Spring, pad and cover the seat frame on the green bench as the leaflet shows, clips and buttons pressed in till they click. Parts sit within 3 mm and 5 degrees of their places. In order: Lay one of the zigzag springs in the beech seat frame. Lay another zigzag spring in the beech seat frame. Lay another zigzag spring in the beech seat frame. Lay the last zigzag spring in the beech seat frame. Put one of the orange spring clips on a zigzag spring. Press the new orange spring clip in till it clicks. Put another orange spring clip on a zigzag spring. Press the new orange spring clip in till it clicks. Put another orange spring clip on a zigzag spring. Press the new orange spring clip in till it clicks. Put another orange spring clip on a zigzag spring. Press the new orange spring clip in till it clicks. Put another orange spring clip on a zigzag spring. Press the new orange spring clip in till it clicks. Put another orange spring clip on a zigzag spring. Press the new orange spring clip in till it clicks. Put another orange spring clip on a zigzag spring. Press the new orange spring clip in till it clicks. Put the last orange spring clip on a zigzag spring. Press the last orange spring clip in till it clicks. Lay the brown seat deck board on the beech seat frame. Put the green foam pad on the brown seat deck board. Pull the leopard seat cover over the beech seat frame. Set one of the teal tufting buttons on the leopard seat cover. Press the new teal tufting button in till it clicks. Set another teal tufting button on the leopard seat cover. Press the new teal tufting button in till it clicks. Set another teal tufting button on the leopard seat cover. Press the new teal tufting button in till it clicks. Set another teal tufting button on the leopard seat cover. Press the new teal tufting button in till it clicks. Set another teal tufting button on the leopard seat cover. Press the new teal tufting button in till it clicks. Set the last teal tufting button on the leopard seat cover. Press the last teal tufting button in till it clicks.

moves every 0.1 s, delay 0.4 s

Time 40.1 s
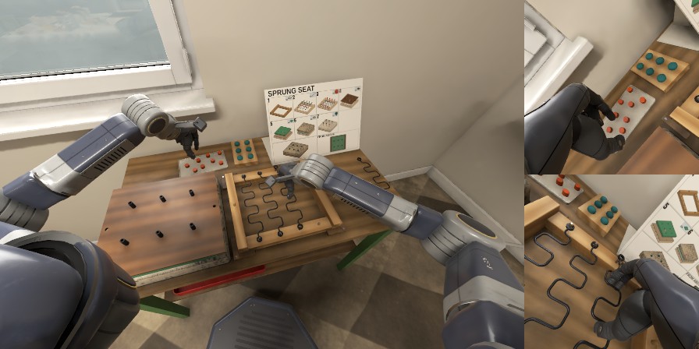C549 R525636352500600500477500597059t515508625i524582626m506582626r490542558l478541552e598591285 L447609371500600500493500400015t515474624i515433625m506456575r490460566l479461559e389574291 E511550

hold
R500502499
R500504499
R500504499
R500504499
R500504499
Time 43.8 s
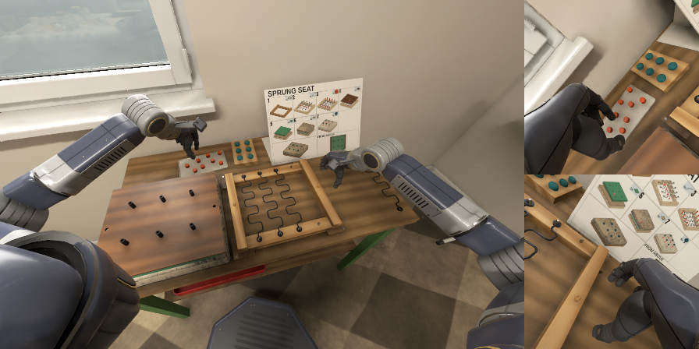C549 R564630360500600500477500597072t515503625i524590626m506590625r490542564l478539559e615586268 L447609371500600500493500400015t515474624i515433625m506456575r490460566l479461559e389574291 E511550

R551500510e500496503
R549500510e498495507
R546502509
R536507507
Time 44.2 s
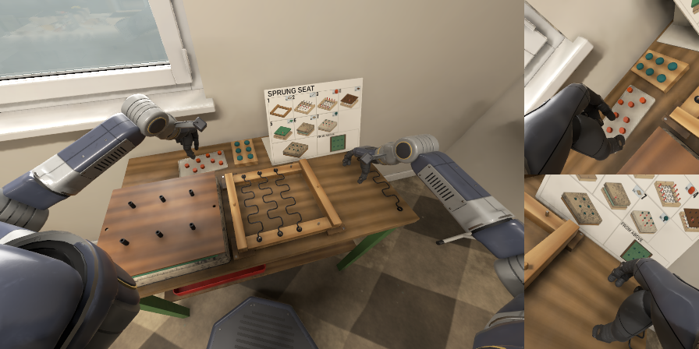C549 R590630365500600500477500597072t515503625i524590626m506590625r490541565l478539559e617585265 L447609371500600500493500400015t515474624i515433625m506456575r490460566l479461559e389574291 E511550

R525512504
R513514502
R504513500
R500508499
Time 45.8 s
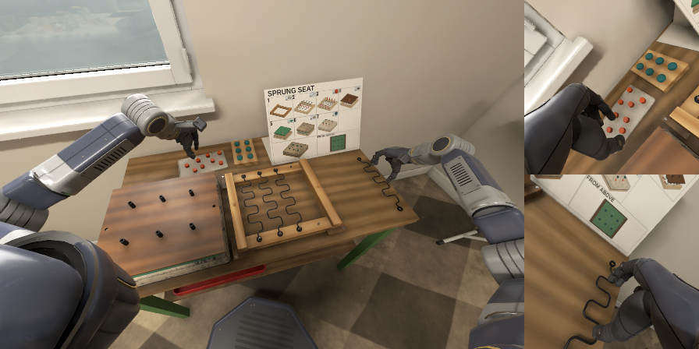C549 R619638371500600500477500597072t515503625i524590626m506590625r490541566l478539559e614585270 L447609371500600500493500400015t515474624i515433625m506456575r490460566l479461559e388574291 E511550

R499517501
R501515501
R500512500
R499509499
hold
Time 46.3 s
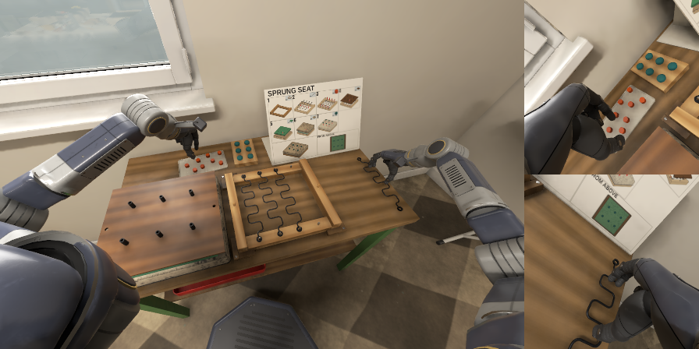C549 R619642371500600500477500597072t515503625i524590626m506590625r490541566l478539559e613586271 L447609371500600500493500400015t515474624i515433625m506456575r490460566l479461559e388574291 E511550

R500500499
hold
hold
Rt500504500i500496500m500495500
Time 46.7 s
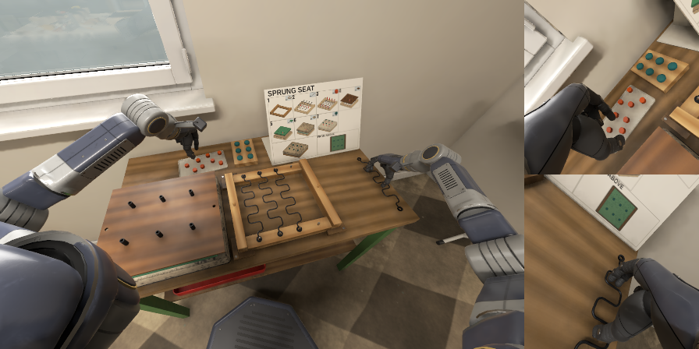C549 R619647372500600500477500597072t515503625i524590626m506590625r490541566l478539559e611589272 L447609371500600500493500400015t515474624i515433625m506456575r490460566l479461559e388574291 E511550

hold
Ri500496500m500495500
Rt500503500i500496500m500495500
Rt500503500i500496500
Rt500504500i500496500m500499500
Rt500502500i500499500m500499500
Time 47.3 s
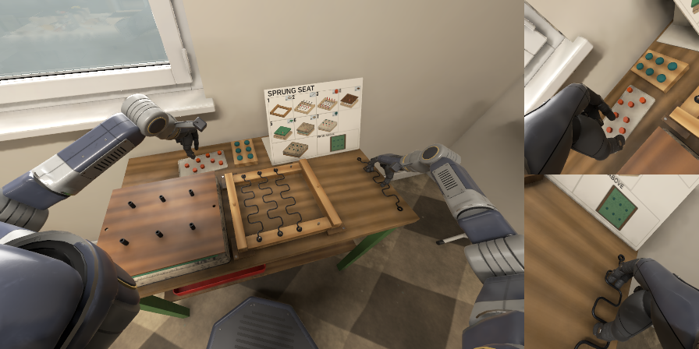C549 R619647372500600500477500597065t515506625i524587626m506586626r490541566l478539559e611589272 L447609371500600500493500400015t515474624i515433625m506456575r490460566l479461559e388574291 E511550

Rt500506500i500498500m500496499r500500498l501501498
R500496499r500500497
R500490499t500507500i500497500m500495499r500500497l501500497e503493501
R500480499t500507500r500500497l500500498
R500468498r500500497l500500498
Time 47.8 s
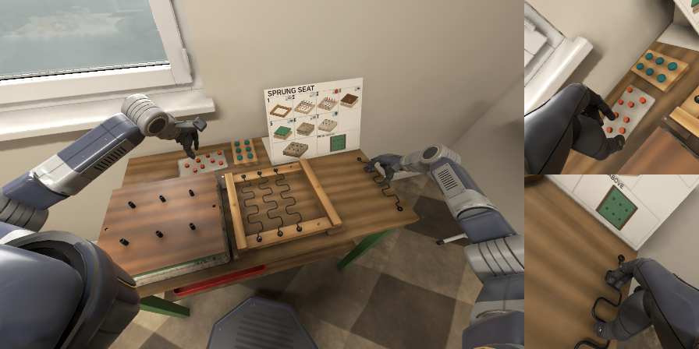C549 R619647372500600500477500597061t515508625i524583626m506584626r490541566l478539559e611589272 L447609371500600500493500400015t515474624i515433625m506456575r490460566l479461559e388574291 E511550

R493464497r500500497l500500498
R482468495
R469479492r500501498l500501498e508493491
R457491489
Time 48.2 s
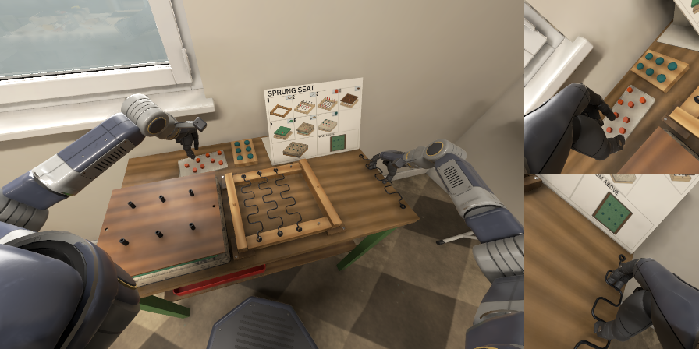C549 R619641372500600500477500597059t515509625i524583626m506583625r490540562l479540556e613586271 L447609371500600500493500400015t515474624i515433625m506456575r490460566l479461559e388574291 E511550

R450498487
R449499487r499501499l500501499
R449499488e498503501
R449499488e497500505
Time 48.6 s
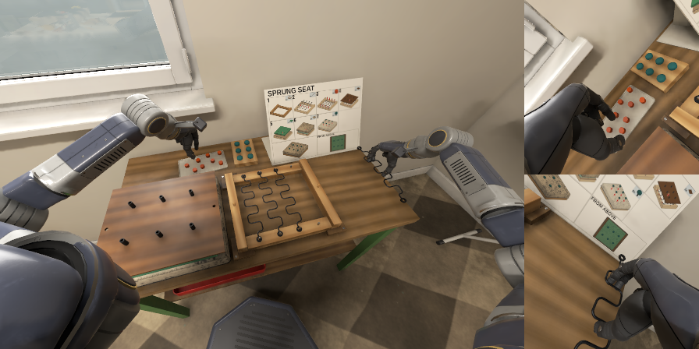C549 R611630370500600500477500597059t515509625i524583626m506583625r490541559l479540554e617582268 L447609371500600500493500400015t515474624i515433625m506456575r490460566l479461559e388574291 E511550

R448499487e495501508
R448499487e493502510
R449499487e491502513
R450499487e489503515
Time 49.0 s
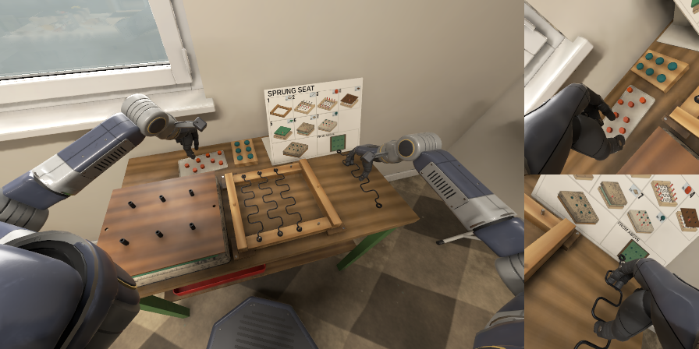C549 R589629365500600500477500597059t515509625i524583626m506583625r490542558l478541552e617584265 L447609371500600500493500400015t515474624i515433625m506456575r490460566l479461559e388574291 E511550

R451500488e487503517
R453501488e485503518
R461504490e485505516
R471510492e487507511
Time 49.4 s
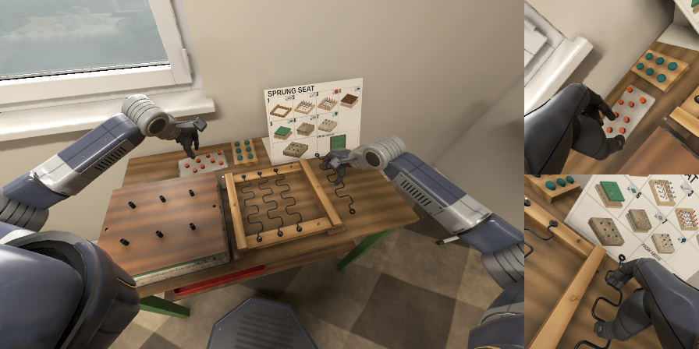C549 R563629360500600500477500597059t515509625i524583626m506583625r490542558l478541552e615585269 L447609371500600500493500400015t515474624i515433625m506456575r490460566l479461559e389574291 E511550

R483513494e491507505
R493513497500500501500
R499510499
hold
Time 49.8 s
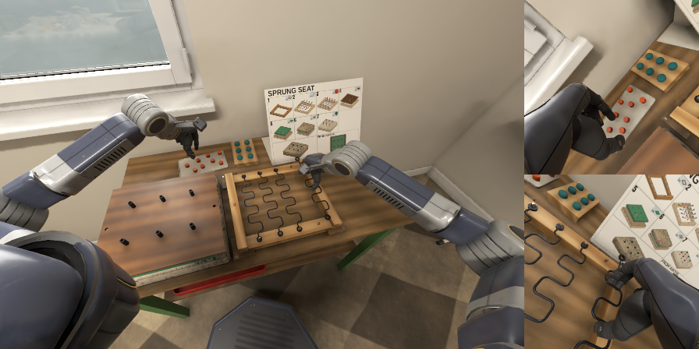C549 R544631356500600500477500597059t515509625i524583626m506583625r490542558l478541552e609586277 L447609371500600500493500400015t515474624i515433625m506456575r490460566l479461559e389574291 E511550

R501500499
hold
hold
hold
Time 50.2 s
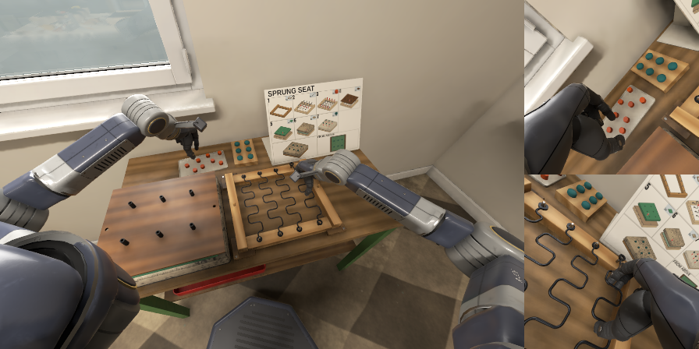C549 R540636355499600500477500597059t515509625i524583626m506583625r490542558l478541552e606590278 L447609371500600500493500400015t515474624i515433625m506456575r490460566l479461559e389574291 E511550

hold
R501499499
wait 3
R500501500
R500503501499500499500
R500504501
R501503500
R500504499
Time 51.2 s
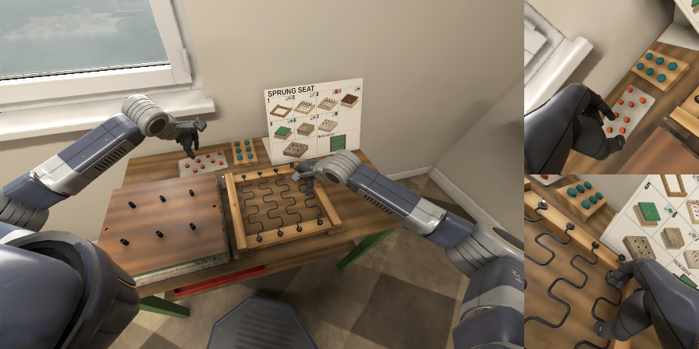C549 R541636355499600500477500597059t515509625i524583626m506583625r490542558l478541552e606590277 L447609371500600500493500400015t515474624i515433625m506456575r490460566l479461559e389574291 E511550

R500505498
R500505498
R501504499
R501503500
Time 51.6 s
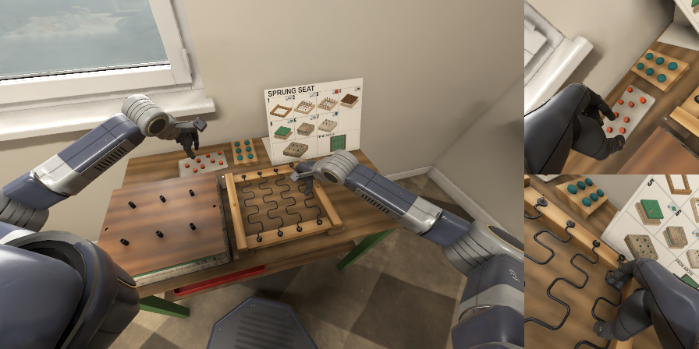C549 R541638356500600499477501597059t515509625i524583626m506583625r490542558l478541552e606590278 L447609371500600500493500400015t515474624i515433625m506456575r490460566l479461559e389574291 E511550

R501503499
hold
R500500499t501507500i499497500m500496500
hold
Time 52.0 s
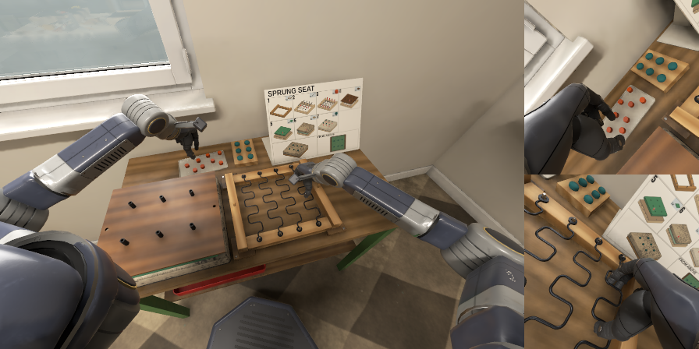C549 R540640356500600499477501597059t515509625i524583626m506583625r490542558l478541552e605591277 L447609371500600500493500400015t515474624i515433625m506456575r490460566l479461559e389574291 E511550

hold
Rt501505500i500498500m500497500 L493508506500498501500
R501500499t500502500i500499500m500499500 L484518513500496501500
Rt500499500i500501500m500501500 L478525518500495500500
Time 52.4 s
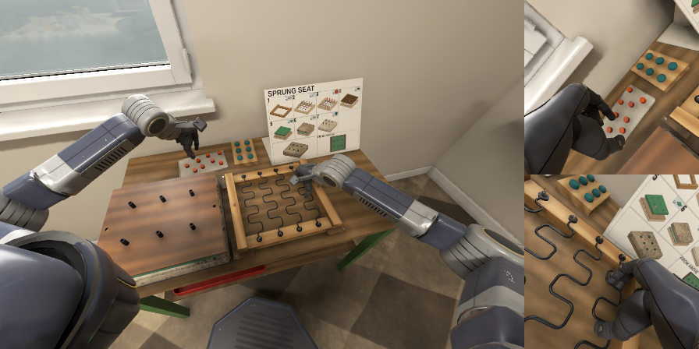C549 R540641356500600499477501597059t515509625i524583626m506582625r490542558l478541552e605592277 L447609371500600500493500400015t515474624i515433625m506456575r490460566l479461559e389574291 E511550

R500498499t500498500i500502500m500502500 L475528521500495500500
R500493499t500497500i500504500m500504500 L476528520501496500500e504509502
R500487499t500496500i500505500m500505500 L478526518501496500500
R501479499t500496500i500505500m500506500r500500502l500500502e503489504 L481524515
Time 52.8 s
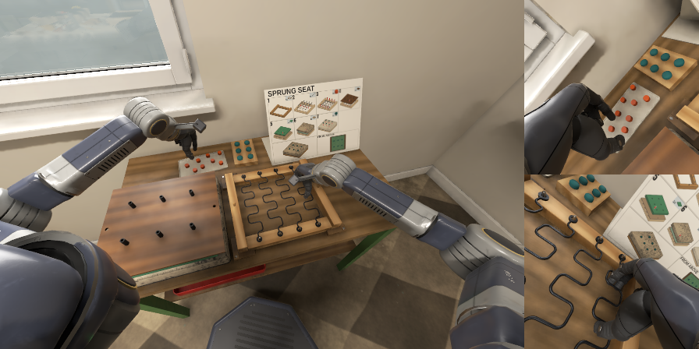C549 R540642356500600499477501597059t515508625i523583626m506583626r490542558l478541552e605592277 L443613374499600500496500400015t515474624i515433625m506456575r490460566l479461559e389576291 E511550

R503473499t500498500r500500504l501498505e505486504 L484523513
R515473501r500499504e510485499 L486522512
R530476503r500500503l500500503e515487491 L487520511
R541480504r500500502l500500502e518489485 L490516509
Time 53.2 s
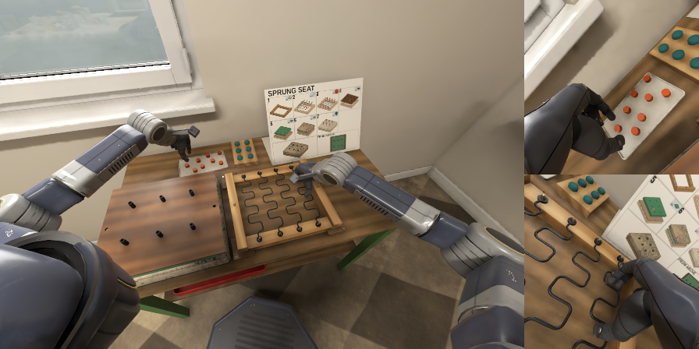C549 R540639356500600499477501597067t515505625i523587626m506587626r490542558l478541552e605591278 L433626383500600499503499400015t515474624i515433625m506456575r490460566l479461559e391581291 E511550

R547485505r500500502e518492482 L493512506501499501500
R550487506r500500502l501499502e515495482 L496506502
R550487506e514493483
R550488506501500500500r500499501e512492485 L500499499500500500500
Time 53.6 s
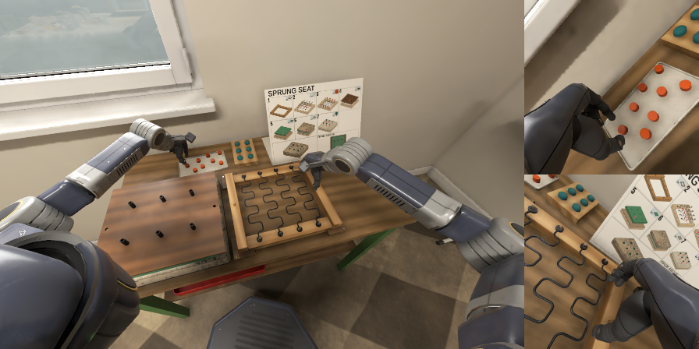C549 R547628356500600499477501597072t515503625i523590626m506591626r490541562l478540557e610585277 L426636389500600499503499400015t515474624i515433625m506456575r490460566l479461559e393584292 E511550

R550487506e510493487
R549487505r500499501e507494491
R549487505e505494494
R550487506e504492496
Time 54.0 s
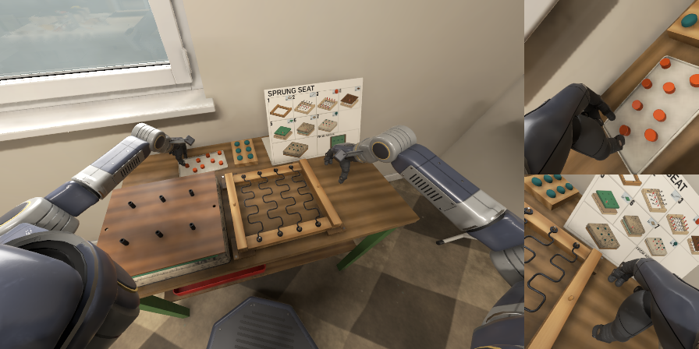C549 R569621359500600499477501597072t515503625i523590626m506591626r490541565l479539559e617581268 L424640391499600500504500400015t515474624i515433625m506456575r490460566l479461559e394586292 E511550

R549488506e503491499
R549488506
R547488505
R539490504
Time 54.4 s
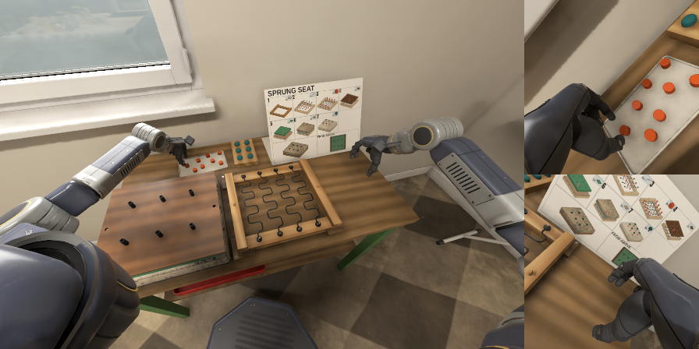C549 R588616361500600500477500597072t515503625i523590626m506591626r490540566l479539559e621578263 L424640391499600500504500400015t515474624i515433625m506456575r490460566l479461559e394586292 E511550

R528492503
R514495501
R504498499
hold
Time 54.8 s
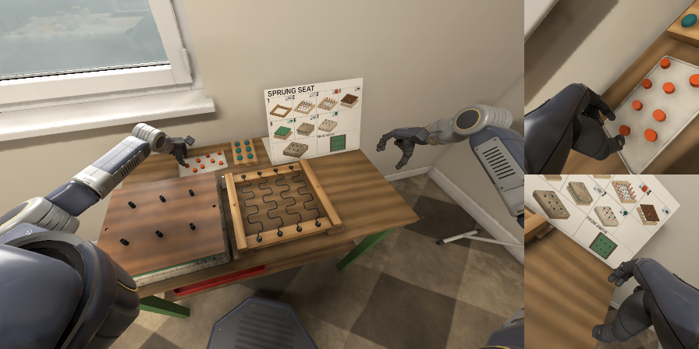C549 R613611364500600500477500597072t515503625i523590626m506591626r490540566l479539560e621575263 L424640391499600500504500400015t515474624i515433625m506456575r490460566l479461559e394586292 E511550

hold
L500505499
L500511499
L500512499
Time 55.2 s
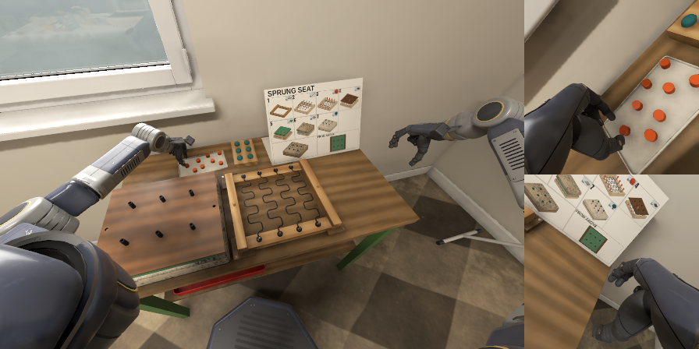C549 R620608365500600500477500597072t515503625i523590626m506591626r490540566l479539560e621573265 L424640391499600500504500400015t515474624i515433625m506456575r490460566l479461559e394586292 E511550

L500510499
R500499499 L500509499
L500506499
L500502499
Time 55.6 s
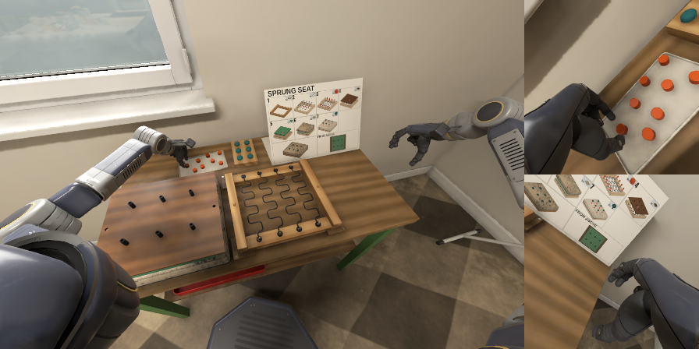C549 R620609365500600500477500597072t515503625i523590626m506591626r490540566l479539560e621573265 L424643391499600500504500400015t515474624i515433625m506456575r490460566l479461559e394587292 E511550

L500500499
hold
hold
L500500499t500495500i500504500
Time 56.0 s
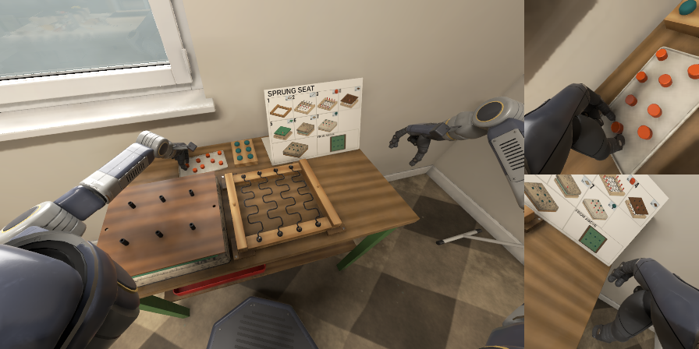C549 R621609365500600500477500597072t515503625i523590626m506591626r490540566l479539560e621573265 L424646391499600500504500400015t515474624i515433625m506456575r490460566l479461559e395589292 E511550

hold
L500500499t500495500i500504500
Lt499496500i500504500
Lt499496500i500504500
Lt500498500i500502500
Lt501496499i501504499m500500499r500500499
